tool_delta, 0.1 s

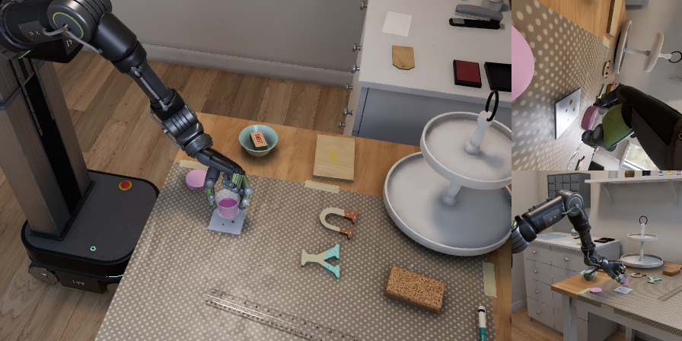R -44 894 729, 1 61 -79, 100 4 4, 46, tips 16 19 113, 25 81 114, 7 80 114, -12 47 56, -25 45 51. Camera 953, 1 73 68, 100 -2 0

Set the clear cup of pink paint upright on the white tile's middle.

R503500498500500500485t500508499i500499500m500493499r500500500l500500500
